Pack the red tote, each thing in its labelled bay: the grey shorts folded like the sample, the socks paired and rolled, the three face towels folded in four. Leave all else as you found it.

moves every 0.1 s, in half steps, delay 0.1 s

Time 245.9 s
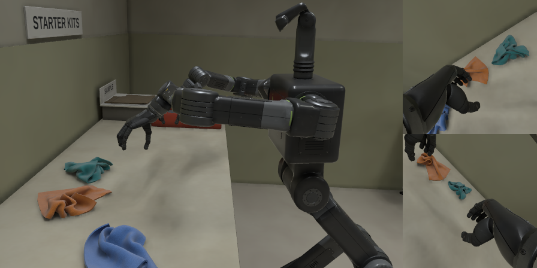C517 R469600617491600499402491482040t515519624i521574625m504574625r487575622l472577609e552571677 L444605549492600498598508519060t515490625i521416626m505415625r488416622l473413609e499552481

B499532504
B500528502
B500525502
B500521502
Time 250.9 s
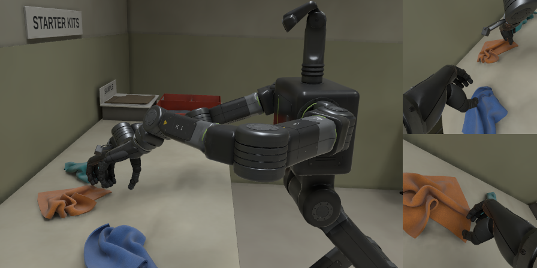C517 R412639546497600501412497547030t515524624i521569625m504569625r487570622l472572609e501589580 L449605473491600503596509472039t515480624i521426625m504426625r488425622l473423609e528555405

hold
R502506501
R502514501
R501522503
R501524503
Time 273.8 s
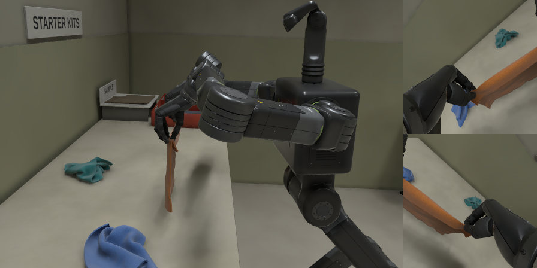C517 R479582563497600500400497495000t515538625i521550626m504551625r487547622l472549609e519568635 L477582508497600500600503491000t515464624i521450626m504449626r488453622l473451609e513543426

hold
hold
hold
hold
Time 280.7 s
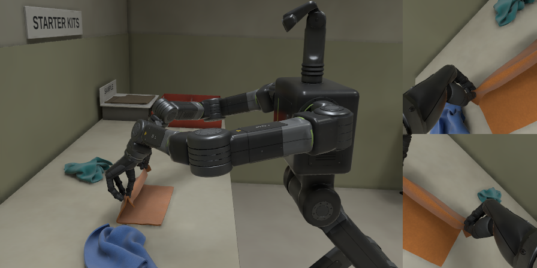C517 R450627560513599499401513501000t515538625i521550626m504551625r487547622l472549609e515587624 L444629504513599498598487486000t515465624i521450626m504449626r488453622l473451609e507567436

R549514493501504496500e511504510 L535516488499504497500
R548518495501504496500 L536516486499502497500
R548518495499504496500 L535518488499502496500
R547522497499504496500 L535520490499502496500
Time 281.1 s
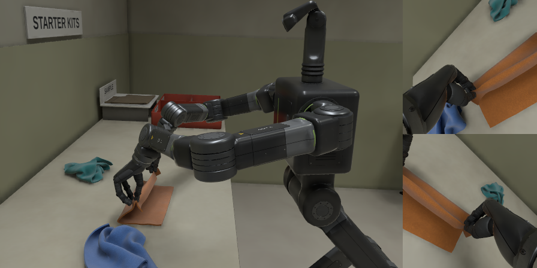C517 R459630558515599499401515503000t515538625i521550626m504551625r487547622l472549609e517588626 L451632503515599498598485484000t515465624i521450626m504449626r488453622l473451609e508568432

R546524496501504496500 L528524490499504497500
R537528497 L521528492
R523532499502502501500 L513532494499502502500
R510534501 L504530495
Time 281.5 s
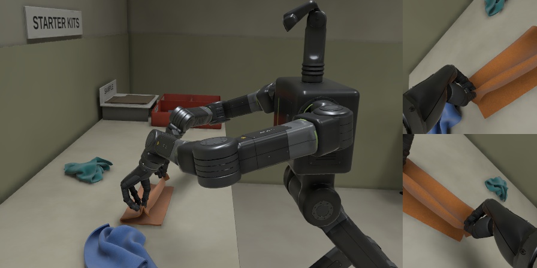C517 R467634557516599499402516505000t515538625i521550626m504551625r487547622l472549609e520591627 L456636502516599498597484482000t515465624i521450626m504449626r488453622l473451609e510571430

R503532503501502503500 L499526496501500504500
R501526503501500503500 L499520496
R501520503 L499514496499500504500
R501512503501500503500 L499508496
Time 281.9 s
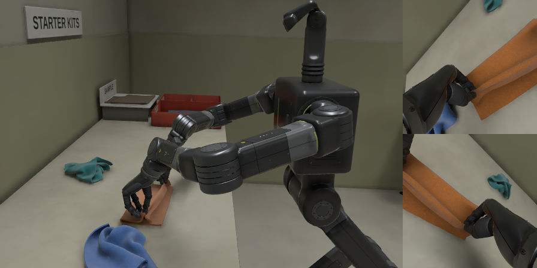C517 R468640557515599499401515506000t515538625i521550626m504551625r487547622l472549609e522594627 L457642502515599498597485482000t515465624i521450626m504449626r488453622l473451609e511574429

hold
R501502503 L499502496
hold
hold
R499502504499500502500 L499500496501498504500
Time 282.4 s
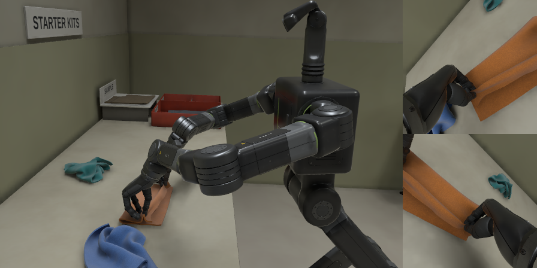C517 R468642557514599499401514506000t515538625i521550626m504551625r487547622l472549609e522595627 L456643502514599498597486482000t515465624i521450626m504449626r488453622l473451609e511575430

R495502503501500504500 L499500496500496506500
R492502504501500509500 L501502496501496509500
R491502503503500511500 L501502496501496509500
R490502505501500509500 L501502496501496509500
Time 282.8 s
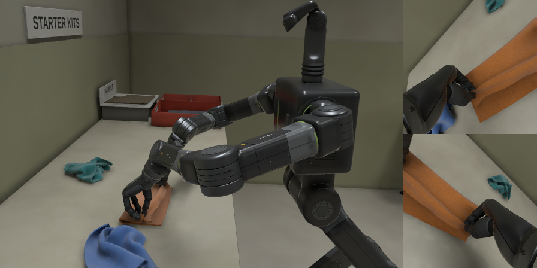C517 R466642557511599499401511506000t515538625i521550626m504551625r487547622l472549609e522595627 L456643502511599499598489484000t515465624i521450626m504449626r488453622l473451609e511575429

R491502503502500507500 L499500496501496509500
R494502504501500504500 L501500496500498506500
hold
hold
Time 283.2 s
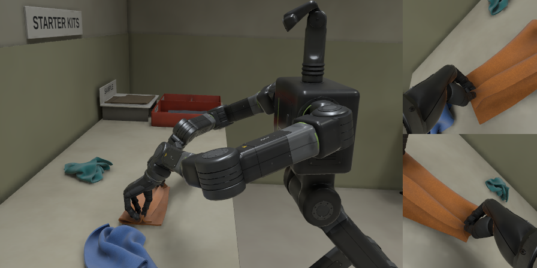C517 R464643557506600499400506506000t515538625i521550626m504551625r487547622l472549609e523596627 L456643502505600500599495486000t515465624i521450626m504449626r488453622l473451609e512576428

hold
Rt503530485i499484493m500493496r500503500l499502501 Lt504469486i498517492m500508495r499498500l499498501
Rt501510495i500501499m500506499r499514502l498511502 Lt502488495i500499499m500495499r499489501l497490502
Rt500487500i501519501m500516500r499523502l499523501 Lt500510500i500483501m500483500r499478502l498479501
Rt500478500i501523500m500521501r500526500l501523500 Lt499519500i500475500m501480500r500478500l499475500
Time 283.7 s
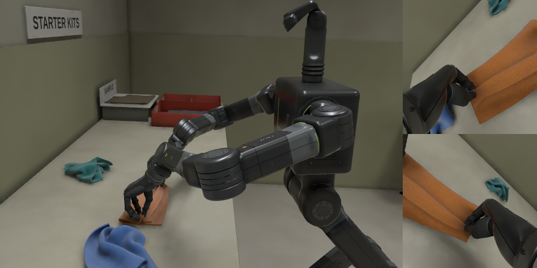C517 R464643557506600499400506506000t515539624i520552626m504553625r487551622l471553610e523596627 L456643502505600500599495486002t516464624i522449626m503447626r487449622l471448610e512576428

Rt500474500i500520499m500516500r501517498 L501500498t499523501i499477499m501484499r501486499l502482499
Rt500486500i500512499m500511500r501508498l502508499 Lt500513500i499487499m500488499r501492498l502491499
Rt500496500i500505499r501503499l501505499 Lt500504500i499496500m500494500r501494499l502496499
Rt500501500i500501500 Lt500499500r500495500
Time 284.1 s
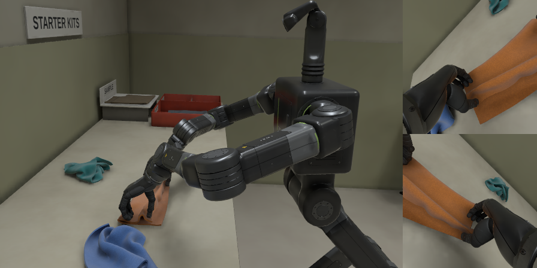C517 R464643558506600499400506506044t515516624i521576625m504574625r487576622l472576610e523596628 L456643501505600499599495486045t515484624i521423625m504426625r487427622l472423610e512576428

Li500501500
Rt500501500
L503498499
R503498499
R504498499 L504498499
L504498499e498492499
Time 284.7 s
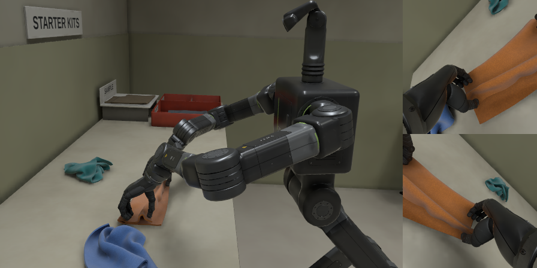C517 R464643558506600499400506506045t515517624i521577625m504577625r488577622l473579609e523596628 L456643501505600499599495486045t515483624i521423626m504423625r487423622l473421609e512577428

R504498499 L504498499
R504496499
R504496499 L504496499
R504496499
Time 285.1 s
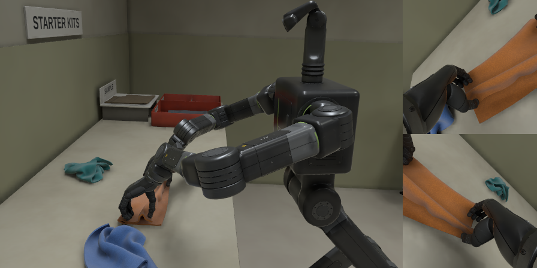C517 R465643558506600499400506506045t515517624i521577625m504577625r488577622l473579609e523596628 L456643501505600499599495486045t515483624i521423626m504423625r487423622l473421609e512576428

R504496499 L504494499
R504494499 L504494499
R504492499 L504490499
R504488499 L504488499
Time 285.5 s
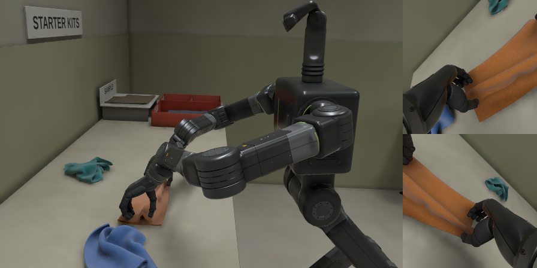C517 R465643558506600499400506506045t515517624i521577625m504577625r488577622l473579609e523596628 L457643501505600499599495486045t515483624i521423626m504423625r487423622l473421609e512575428

R504482499e495488503 L504482499
R504474499 L505476497
R504466501 L504466495
R504456506 L505456491
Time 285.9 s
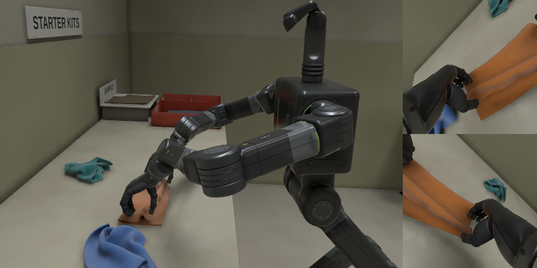C517 R466639558506600499400506506045t515517624i521577625m504577625r488577622l473579609e523594629 L457640501505600499599495486045t515483624i521423626m504423625r487423622l473421609e512574427

R504446514 L504446487
R505436518 L504438480
R506436527 L503436472
R507438532 L503438465e514462471
